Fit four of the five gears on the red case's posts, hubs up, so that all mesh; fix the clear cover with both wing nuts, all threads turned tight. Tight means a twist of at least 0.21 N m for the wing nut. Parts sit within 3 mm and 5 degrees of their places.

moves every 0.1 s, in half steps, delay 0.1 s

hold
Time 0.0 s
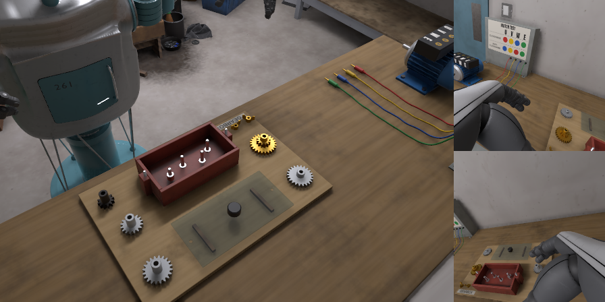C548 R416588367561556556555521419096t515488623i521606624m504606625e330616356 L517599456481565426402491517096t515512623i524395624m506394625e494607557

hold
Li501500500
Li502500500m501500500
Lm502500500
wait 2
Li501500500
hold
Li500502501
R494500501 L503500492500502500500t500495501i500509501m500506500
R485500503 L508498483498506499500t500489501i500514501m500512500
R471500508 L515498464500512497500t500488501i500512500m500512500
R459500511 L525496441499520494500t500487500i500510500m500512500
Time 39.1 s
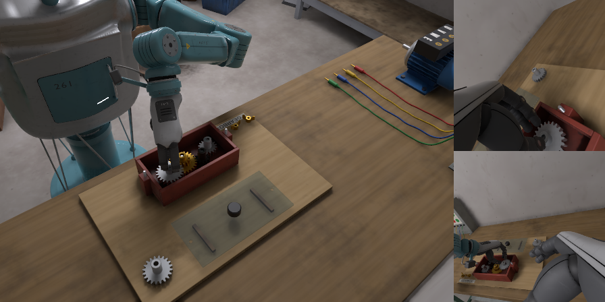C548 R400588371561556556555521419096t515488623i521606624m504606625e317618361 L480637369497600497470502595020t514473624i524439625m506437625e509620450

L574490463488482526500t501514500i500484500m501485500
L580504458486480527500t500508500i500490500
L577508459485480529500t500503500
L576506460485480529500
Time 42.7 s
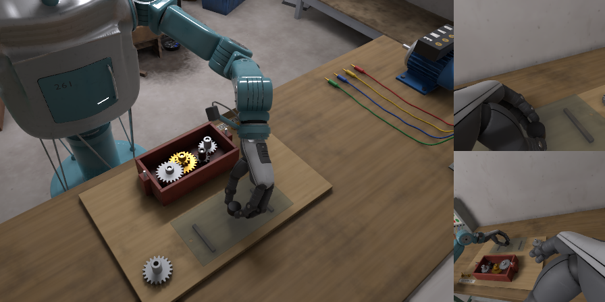C548 R400588371561556556555521419096t515488623i521606624m504606625e317618361 L513647350457584466438500579022t515473624i524436625m506437625e510632453

L480428525t502484496i499507498m500508497
L463438545
L451464563
L443486574e530512556
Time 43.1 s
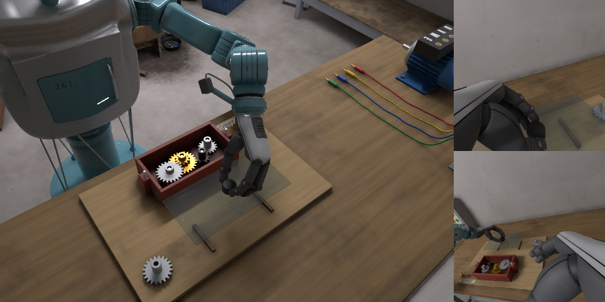C548 R400588371561556556555521419096t515488623i521606624m504606625e317618361 L508634357458584466438501579021t515472624i524436625m506437625e514629458

L439500579502502501500
L437502578
L443502570
L452502559
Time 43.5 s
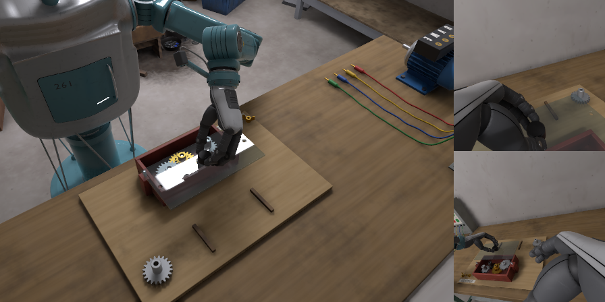C548 R400588371561556556555521419096t515488623i521606624m504606625e317618361 L495633373457584466438501579021t515472624i524436625m506437625e518633470

L465502542
L479502527
L490500513
hold
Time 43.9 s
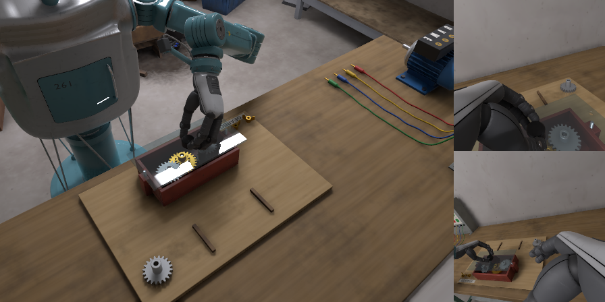C548 R400588371561556556555521419096t515488623i521606624m504606625e317618361 L488634381457584467439500579021t515472624i524436625m506437625e520634473

hold
hold
hold
L500502500
L500506500500502497500
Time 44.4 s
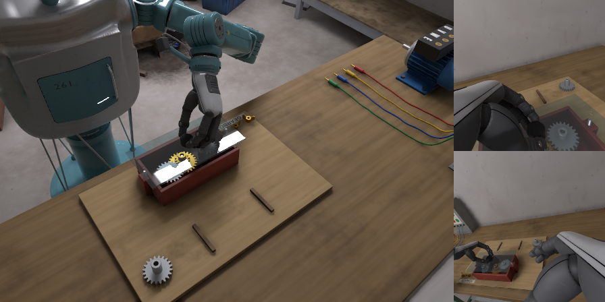C548 R400588371561556556555521419096t515488623i521606624m504606625e317618361 L488634381457584467439500579021t515472624i524436625m506437625e519634473

L500508503
L500508503
L500510500
L501510498
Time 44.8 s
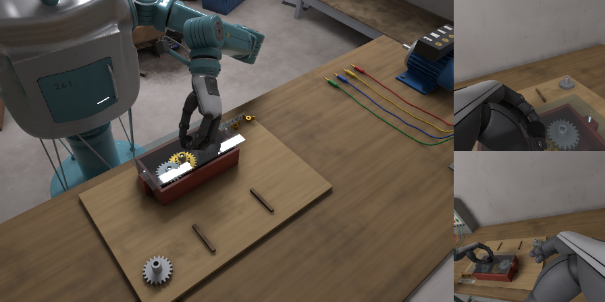C548 R400588371561556556555521419096t515488623i521606624m504606625e317618361 L488636381458584467440501580021t515472624i524436625m506437625e519635474

L500508500
L500508500
L500510500
L500510500
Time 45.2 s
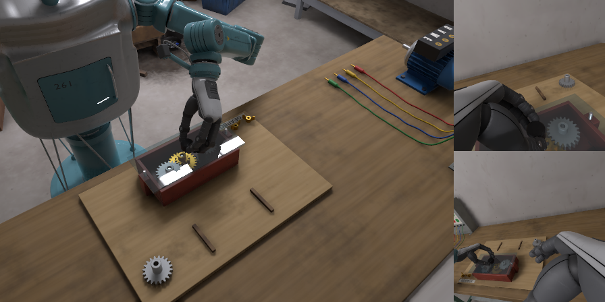C548 R400588371561556556555521419096t515488623i521606624m504606625e317618361 L488638381458584467439501580021t515472624i524436625m506437625e519636474

L500510500
L502508501
hold
L500502500t500485496i499508498m500507498
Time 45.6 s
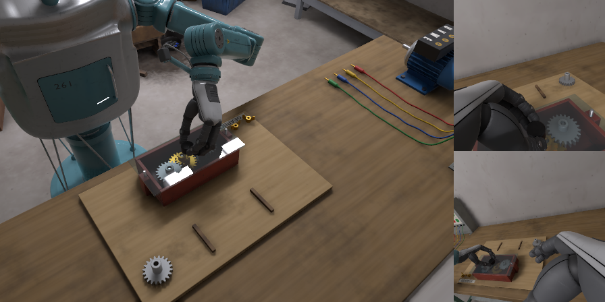C548 R400588371561556556555521419096t515488623i521606624m504606625e317618361 L488639381458584467439501580021t515472624i524436625m506437625e519637475

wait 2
Lt500492498i499504499m500504499
Lt501500500i499500500m500500499
L500500500t500501500i500499500m500499500
L500496500t500501500i500498500m500498500
L499482502t500502500i500498500m500498500
L502468504501500498500t500502500i500497500m500497500
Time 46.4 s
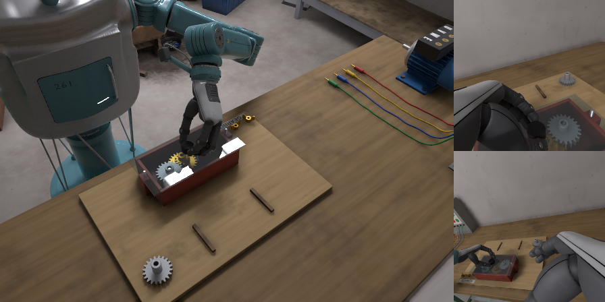C548 R400588371561556556555521419096t515488623i521606624m504606625e317618361 L488638382458584467439501580026t516475624i524433625m506434625e519636474

L514458518503506492500t500503500m500497500
L530460536505510486500t500502500i500498500m500496500
L547478554509516482500e519468545
L557498567513520477500i500499500
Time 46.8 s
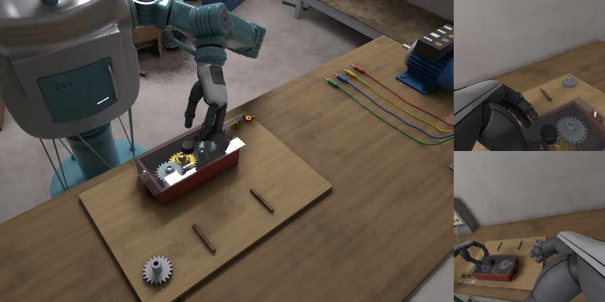C548 R400588371561556556555521419096t515488623i521606624m504606625e317618361 L494631389464589474445503584032t516477624i524431625m507430625e522630479

L561508572512520474500
L561510572512520474500
L561508572514522475500
L561510572514522475500
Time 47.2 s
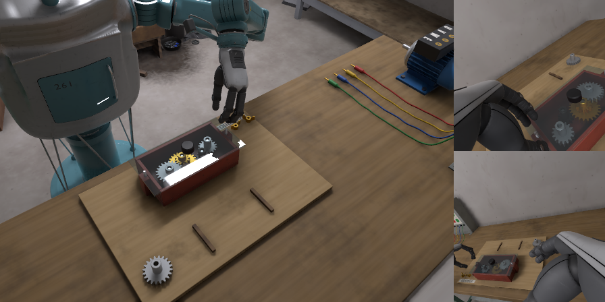C548 R400588371561556556555521419096t515488623i521606624m504606625e317618361 L508633405478597487460503592033t516477624i524430625m507429625e524627493

L559512571512520474500
L554518567511520476500
L541532552511518479500
L527544534509514482500
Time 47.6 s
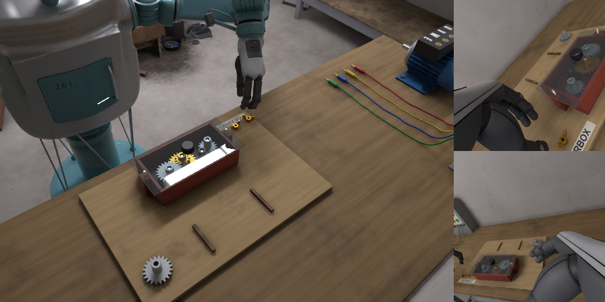C548 R400588371561556556555521419096t515488623i521606624m504606625e317618361 L520638419495600497474502597033t516477624i524430625m507429625e524626506

L515542517507510488500
L505530506
L500516500501502498500
hold
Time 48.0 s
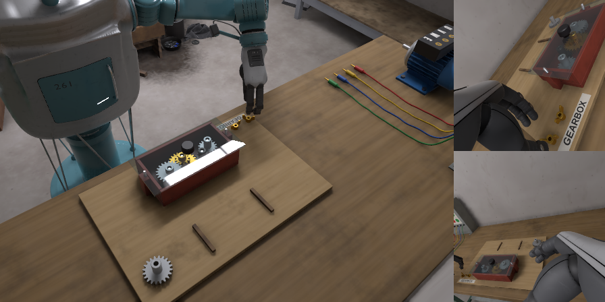C548 R400588371561556556555521419096t515488623i521606624m504606625e317618361 L522644422500600500479500598033t516477624i524430625m507429625e523627510

hold
hold
L500512500500502500500t500494500i500505500m500505500
L502526501
L502538501500502500500i500505500m500505500
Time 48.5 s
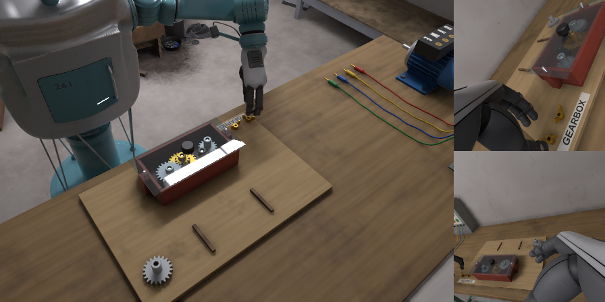C548 R400588371561556556555521419096t515488623i521606624m504606625e317618361 L522646422500600500480500598027t516474624i524433625m507432625e523628511

L502542501500502500500t499495500i500505500m500505500
L501536498i500505500m500505500
L501524498t500496500i500505500m500505500
L500512500t500495500i500506500m500505500
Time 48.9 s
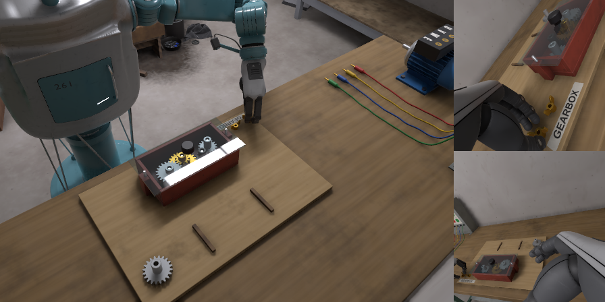C548 R400588371561556556555521419096t515488623i521606624m504606625e317618361 L522654422500600500481500598015t515469624i524439626m507438625e522629514

Lt500495500i500506500m500505500
Lt500495500i500506500m500505500
Lt500499499i500502499m500501499
Lt500495498i499503498m500502498
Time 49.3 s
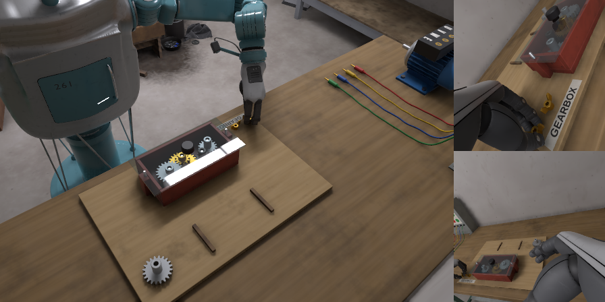C548 R400588371561556556555521419096t515488623i521606624m504606625e317618361 L522655422500600500481500598007t515466625i524444626m507443626e522629514

Lt501490497i499504498m500503498
Lt501488496i499505498m499505498
hold
Lt501490497
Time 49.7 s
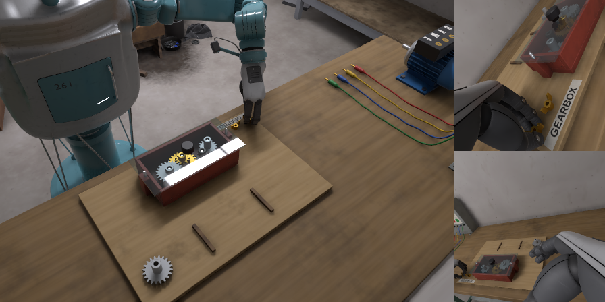C548 R400588371561556556555521419096t515488623i521606624m504606625e317618361 L522655422500600500481500598006t515464624i524444625m506443625e522629514

Lm500505498
hold
L500490500
L500474500500502500500
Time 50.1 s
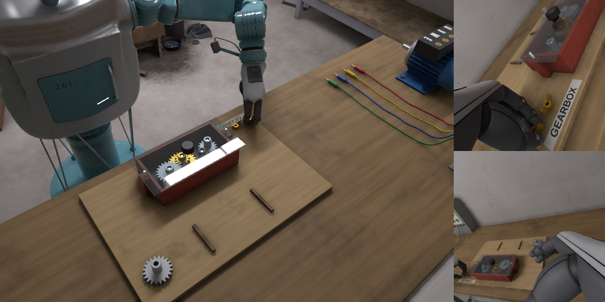C548 R400588371561556556555521419096t515488623i521606624m504606625e317618361 L522655422500600500481500598005t515464624i524444625m506443625e522629514

L500448500500504500500
L498428496500506500500e507480475
L487420480499510502500
L475426460499516502500
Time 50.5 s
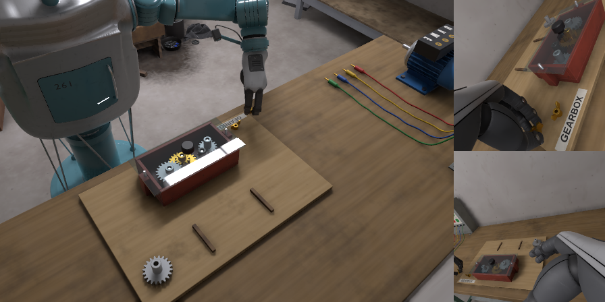C548 R400588371561556556555521419096t515488623i521606624m504606625e316617361 L521640420500600500485500599005t515464624i524444625m506443625e524626508

L462456435498520499500
L452484418498522499500
L451498419497522500500
L458500430497520500500
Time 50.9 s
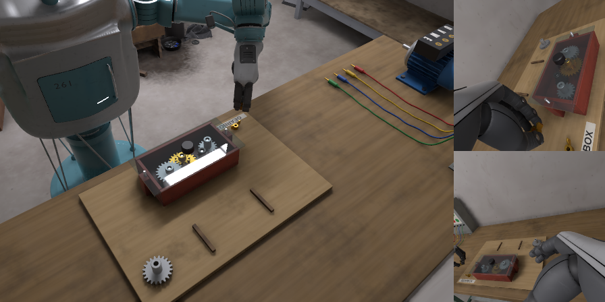C548 R400588371561556556555521419096t515488623i521606624m504606625e316618361 L513634406500600499499501600005t515464624i524444625m506443625e524626488

L469500451497514500500
L482500471497508500500
L493502487
hold
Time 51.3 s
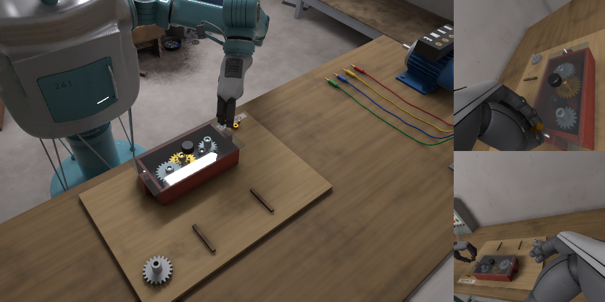C548 R400588371561556556555521419096t515488623i521606624m504606625e316618361 L508634397499600497509503600005t515464624i524444625m506443625e523627481

hold
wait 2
L499502502
L499506502
L500508503
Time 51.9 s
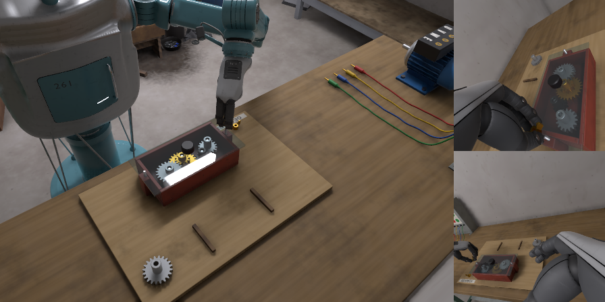C548 R400588371561556556555521419096t515488623i521606624m504606625e316618361 L507635397499600497509503600005t515464624i524444625m506443625e523627481

L500508503
L499508502
L499508502500502500500
L500508500500506500500
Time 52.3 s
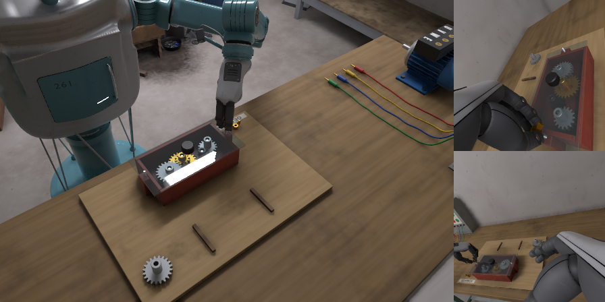C548 R400588371561556556555521419096t515488623i521606624m504606625e316618361 L507637397499600497509503600005t515464624i524444625m506443625e523628482

L500508500500510500500
L500510500500514500500
L500510500500514500500
L500508500500514500500
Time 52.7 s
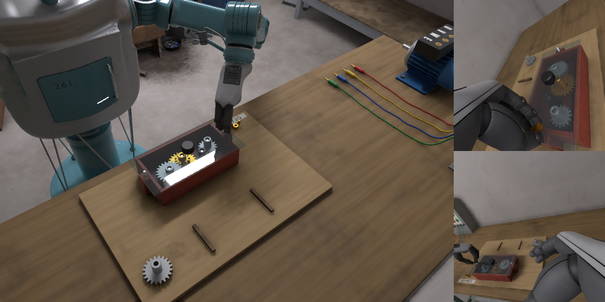C548 R400588371561556556555521419096t515488623i521606624m504606625e316618361 L507639397499600497517503599005t515464624i524444625m506443625e523629482

L500510500500514500500
L500512500502514501500
L500514500502514501500
Lt500493498
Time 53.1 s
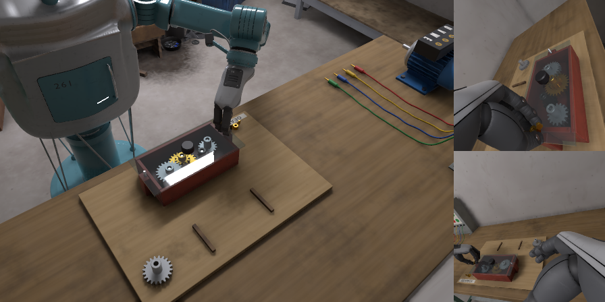C548 R400588371561556556555521419096t515488623i521606624m504606625e316618361 L508640397499600497527503596005t515463624i524445625m506443625e522630482

Lt500492498
hold
Lt500491497
Lt500493498i499504499m500504499
L500502500t500498500i500501500m500501500
L500500500t500501500i500499500m500499500
L500500500t500501500i500499500
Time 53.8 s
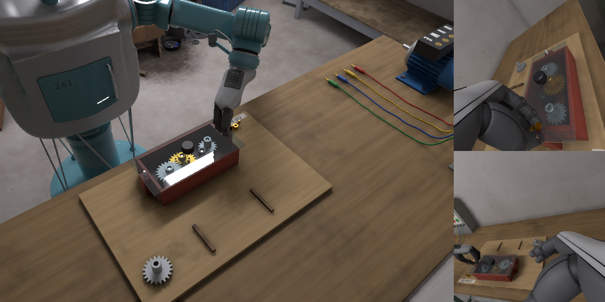C548 R400588371561556556555521419096t515488623i521606624m504606625e316618361 L508640397499600497529503596006t516464624i525444625m506442626e522630481

L500498500t500502500i500498500m500498500
L500490500t500502500i500498500m500498500
L498482499501500498500t500506500i500493500m500494500
L499478492504500498500t500511500i500488500m500489500
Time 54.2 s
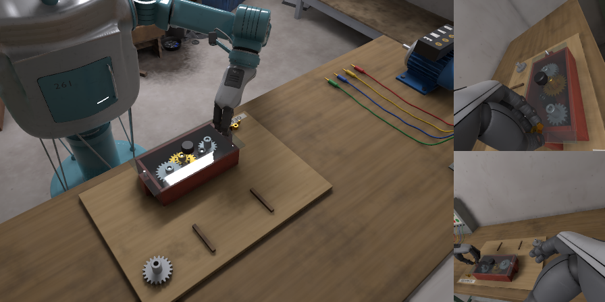C548 R400588371561556556555521419096t515488623i521606624m504606625e316618361 L507638397499600498529502596013t515468624i525440625m506439625e522629480

L499480479507500498500t500510500i499489500m500490500
L492488468i499493500
L485496463501500498500
L481500465
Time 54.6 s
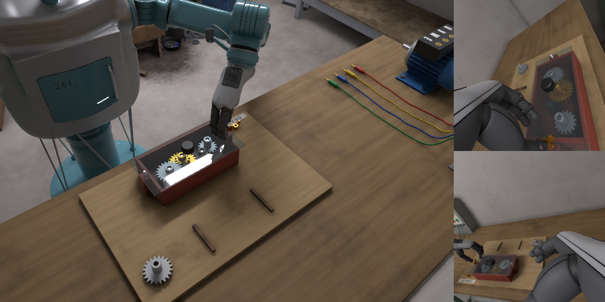C548 R400588371561556556555521419096t515488623i521606624m504606625e316618361 L506635391500600501529499596033t515477624i524429625m506429625e520626472

L481506473
L487512485
L494516495
hold
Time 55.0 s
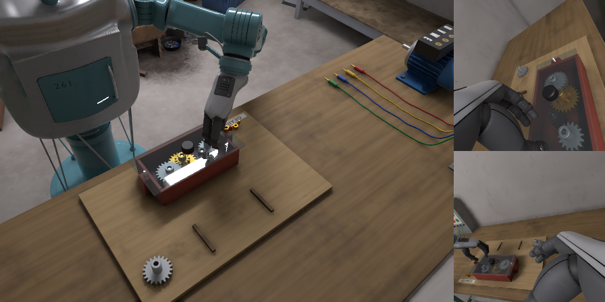C548 R400588371561556556555521419096t515488623i521606624m504606625e316618361 L503637388500600501529499596033t515477624i524429625m506429625e519627469

L500504500
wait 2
L499500502
L498500506500496500500
L498500509500492500500
